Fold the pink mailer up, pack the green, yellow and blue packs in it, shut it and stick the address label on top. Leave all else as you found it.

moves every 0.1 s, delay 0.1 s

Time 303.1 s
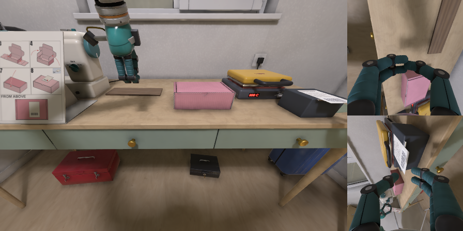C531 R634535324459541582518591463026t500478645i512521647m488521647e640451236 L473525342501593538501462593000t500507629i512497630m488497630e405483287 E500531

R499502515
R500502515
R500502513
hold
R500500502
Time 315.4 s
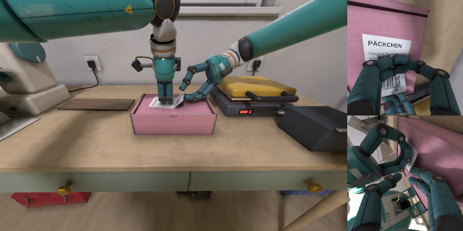C531 R511531334418544462539590519015t500484645i512517648m488514646e589476295 L498540341501593538501462593000t500507629i512498629m488499629e427492293 E500531

R500501500499500501500i500495498 L499513501
Lm500498501
hold
R500499501i500496499
hold
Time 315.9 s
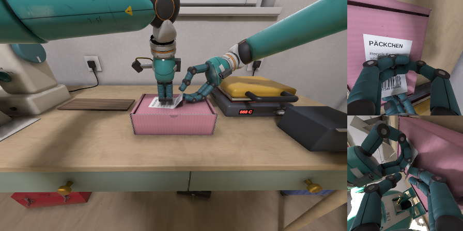C531 R511531334418542462538591518013t500484645i512515646m488514646e588477295 L498540341501593537501463593000t500507629i512499628m488500628e427492293 E500531

hold
Ri500498499
R503500502i500502500
R505500502 Lm500497502
R505500502500500499500i500503501
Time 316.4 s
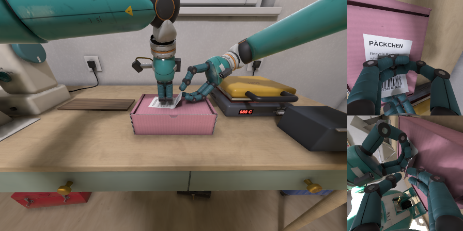C531 R511531334418542462538591518012t500484645i512513646m488514646e589476295 L498540341501593537501463593000t500507629i512499628m488500628e427492293 E500531

R505500501
R506500501
R506500502
R506500502501500499500
R506500502 Lt500499500
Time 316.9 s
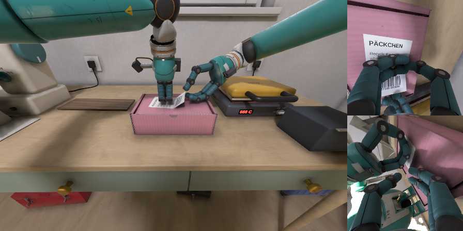C531 R514530334418543462539590518013t500484645i512515647m488514646e591475295 L498540341501593537501463593000t500507629i512499628m488500628e427492293 E500531

R505500501
R505500501
R506500501
R506500502500500499500e502495500
R505500502e501495501
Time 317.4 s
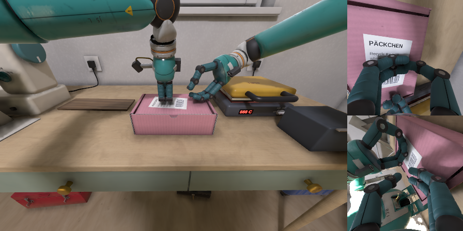C531 R517530334419544462540590519013t500484645i512515647m488514646e593474294 L498540341501593537501463593000t500507629i512499628m488500628e427492293 E500531

R505500502 Lm500496502
R506501501
R506500501 Lt500499500
Lt500500499
R501501501500500499500 Lt500500499
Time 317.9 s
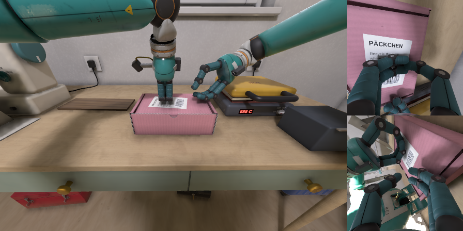C531 R520530334419545463541589519013t500484645i512515647m488514646e594473294 L498540341501593537501463593000t500507629i512499628m488499628e427492293 E500531

R500501501 Lt500499500
Lt500499500
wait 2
R500501502
R500502503
hold
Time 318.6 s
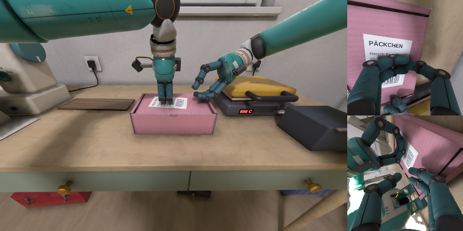C531 R520530334419546463542589519013t500484645i512515647m488514646e594473294 L498540341501593537501463593000t500508628i512499628m488500628e427492293 E500531

hold
hold
R512493501501500499500 L499507503501499501500
R524486501501500497500 L500502504500498501500
R531479501501500497500 L504497503
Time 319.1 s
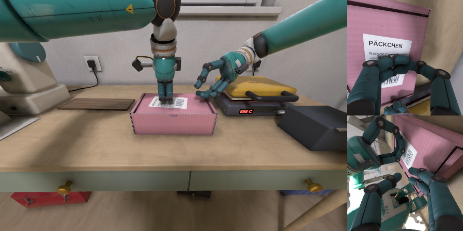C531 R525527334420548463543588520013t500484645i512515647m488514646e597470292 L498539342500593536500464593000t500507628i512498629m488497629e428491293 E500531

R530477500 L510494500
R530473500 L515494498
R531472500e513483492 L516498498501500500500
R531472500499500502500e512484491 L515504498m500501500
R529473500 L511508499t500499500
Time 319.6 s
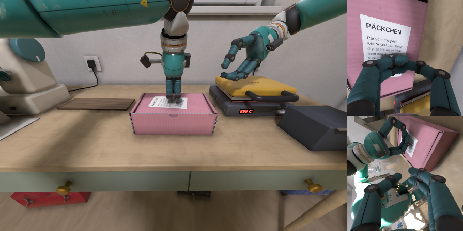C531 R542512335420548464543588520013t500484645i512515647m488514646e606461287 L505538341500593537500463593000t500507628i512498630m488496630e434490294 E500531

R518484500 L506511500
L501511500
L500512500
L500513501
R501502501 L500513501m500499501
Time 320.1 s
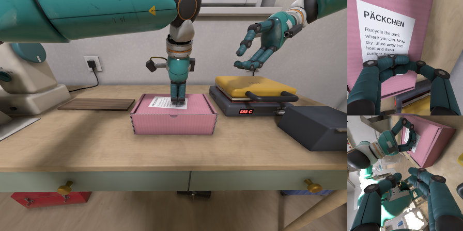C531 R546508335420547463543588520013t500484645i512515647m488514646e608460286 L507540341500593537500463593000t500507628i512499629m488499628e436491294 E500531

hold
hold
hold
L499502501t500501500i500495502m500496502
L498491501t500509502i500486503m500487503
L493479499t500519501i500481502m500481502
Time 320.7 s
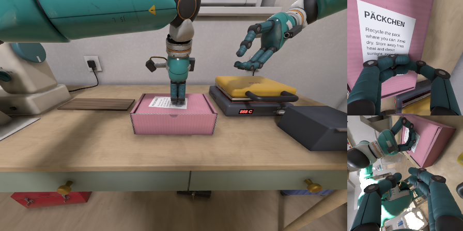C531 R547508334420547463543588520013t500484645i512515647m488514646e608459286 L506539341500593536500464593000t500508629i512497629m488497629e435491295 E500531

L486470496t500521502i500480501m500480501
L476470493i500483500m500483500
L467472492
L463473491t500502500
L463473490
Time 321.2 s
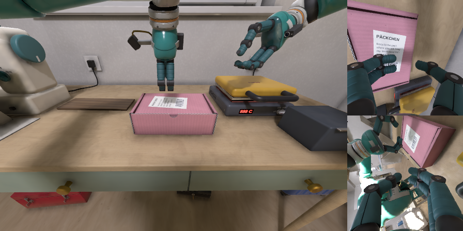C531 R547508334420547463543588520013t500484645i512515647m488514646e608459286 L494524338500593538500462593039t500530631i512473631m488474630e421484294 E500531

L464473490t500499499
L464473491
L463473491e464474488
L465474491e466472487
L479484494e480484491
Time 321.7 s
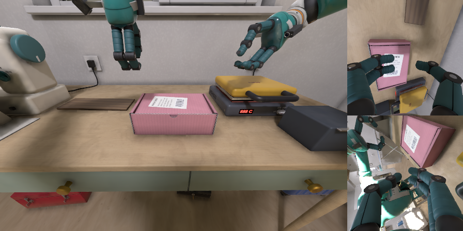C531 R547508334420547463543588520013t500484645i512515647m488514646e608459286 L474509333500592538500462592040t500529630i512472631m488472630e403473287 E500531

L494496498
hold
L501501501500500500500
L501502501t500495500i500504500m500504500
L508510504i500505500m500505500
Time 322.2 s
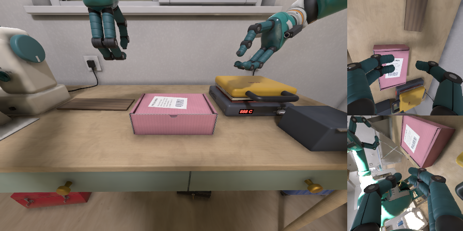C531 R547508334420547463543588520013t500484645i512515647m488514646e608459286 L471507332500593538500462593040t500529630i512472631m488472630e402472287 E500531

L516518508t500495500i500505500
L519522510i500505500m500505500
L519522510t500498500i500505500m500505500
L519523510t500498500i500505500m500505500
L519523510t500497500i500505500m500505500
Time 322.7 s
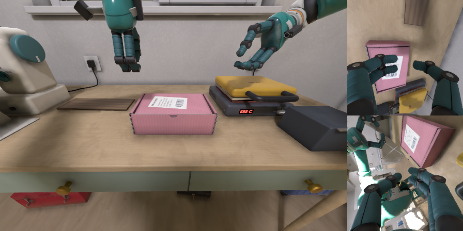C531 R546508334420547463543588520013t500484645i512515647m488514646e608459286 L480517336500593537500463593027t500523630i512479631m488480630e411478291 E500531

L519522510t500497500i500505500m500505500
L519522509t500496500i500505500m500505500
L516521507t500496500i500505500m500505500
L513521505t500496500i500505500m500505500
L509519504t500496499i500505500m500505500
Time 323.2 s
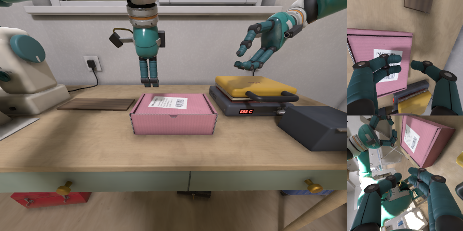C531 R546508334420547463543588520013t500484645i512515647m488514646e608459286 L489528341500593537500463593015t500518630i512486631m488487630e420484293 E500531

L506518502t500496499i500505500m500505500
L503516500t500496500i500505500m500505500
L502514500t500496500i500505500m500505500
L501512500t500496500i500505500m500504500
L500510500t500495500i500503500m500503500
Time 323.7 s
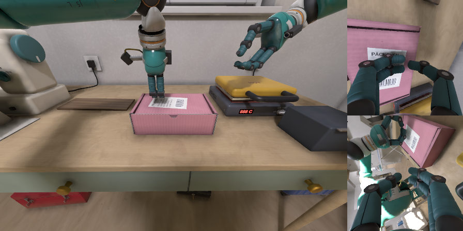C531 R546508334420547463543588520013t500484645i512515647m488514646e608459286 L492537342500593538500462593002t500512630i512494631m488494631e421488292 E500531

L500509500t500495500
L500509500t500495500
L500510500t500500499i500501500m500501500
L499513500t500497498i500503499m500503499
L499513501t500497497i500502499
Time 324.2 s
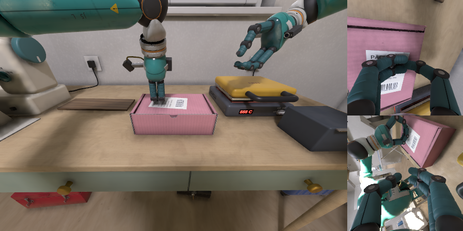C531 R546508334420547463543588520013t500484645i512515647m488514646e608460286 L492540342501593538500462593000t500508629i512498629m488498629e421490292 E500531

Lt500499499i500499501m500499501
hold
hold
hold
L499500502t500501500i500496502m500496502
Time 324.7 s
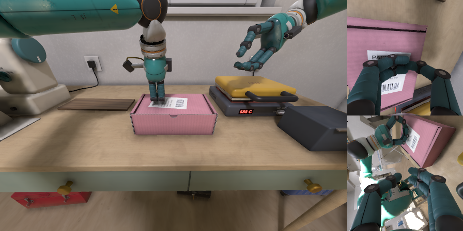C531 R546508334420547463543588520013t500484645i512515647m488514646e608460287 L492540341501593537500463593000t500508629i512499628m488499628e421490292 E500531

L497487502t500509503i500487503m500487503
L492473499t500517501i500481502m500481502
L487464494t500519501i500480501m500480501
L481465490t500513499i500483500m500483500
L476466488t500507499
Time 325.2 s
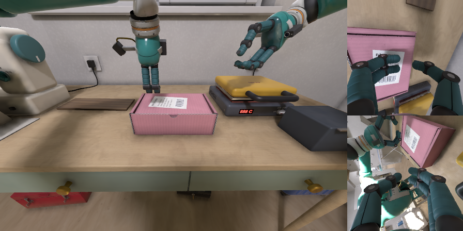C531 R547508334420547463543588520013t500484645i512515647m488514646e608459286 L486527339500593538500462593032t500527630i512478631m488478631e416483292 E500531

L474466488
L474466488
L474466487
L475468488
L485481493
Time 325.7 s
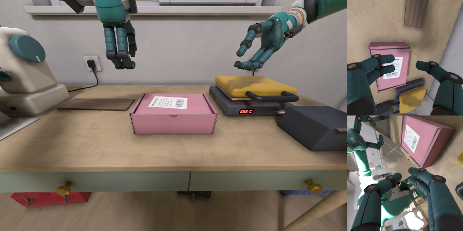C531 R547508334420547463543588520013t500484645i512515647m488514646e608459286 L472508332500592538500462592040t500529629i512472631m488472631e403473287 E500531

L495494498
L500500500
hold
hold
hold
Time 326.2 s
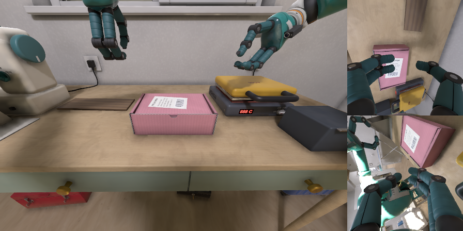C531 R546508334420547463543588520013t500484645i512515647m488514646e608459286 L471507332500593538500462593040t500529629i512472631m488472631e402472287 E500531

hold
hold
hold
hold
hold
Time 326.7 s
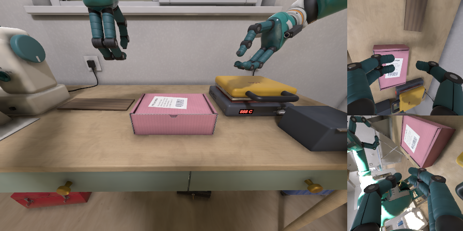C531 R547508334420547463543588520013t500484645i512515647m488514646e608459286 L471507332500593538500462593040t500529629i512472631m488472631e402472287 E500531

done
